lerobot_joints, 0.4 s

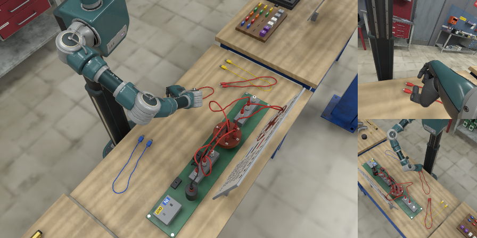R joints 70 9 -121 76 -44 65 92, 294 67 917, -39 -18 -90, -73 66 19, 12, tips 18 28 107, 18 66 108, 6 44 74, -10 40 66, -21 39 60. Torso joints 887. Base. Camera 835 -660 2181, -30 44 -85, 87 49 -5
{"j1.pos": 70.0, "j2.pos": 9.0, "j3.pos": -120.6, "j4.pos": 75.7, "j5.pos": -43.7, "j6.pos": 64.6, "j7.pos": 91.8, "grip.pos": 13, "thumb_x.pos": 17.7, "thumb_y.pos": 27.7, "thumb_z.pos": 106.6, "index_x.pos": 17.7, "index_y.pos": 65.9, "index_z.pos": 107.6, "middle_x.pos": 6.4, "middle_y.pos": 43.6, "middle_z.pos": 73.8, "ring_x.pos": -10.2, "ring_y.pos": 39.9, "ring_z.pos": 65.9, "little_x.pos": -21.4, "little_y.pos": 39.2, "little_z.pos": 59.8, "t1.pos": 887.2, "forward.pos": 0.0, "left.pos": 0.0, "turn_left.pos": 0.0}

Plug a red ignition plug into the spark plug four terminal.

{"j1.pos": 61.2, "j2.pos": 4.6, "j3.pos": -119.9, "j4.pos": 63.9, "j5.pos": -49.5, "j6.pos": 65.3, "j7.pos": 89.1, "grip.pos": 13, "thumb_x.pos": 17.7, "thumb_y.pos": 27.6, "thumb_z.pos": 106.6, "index_x.pos": 17.9, "index_y.pos": 66.3, "index_z.pos": 107.4, "middle_x.pos": 6.4, "middle_y.pos": 43.7, "middle_z.pos": 74.0, "ring_x.pos": -10.3, "ring_y.pos": 40.2, "ring_z.pos": 65.5, "little_x.pos": -20.6, "little_y.pos": 39.4, "little_z.pos": 59.3, "t1.pos": 887.7, "forward.pos": 0.0, "left.pos": 0.0, "turn_left.pos": 0.0}
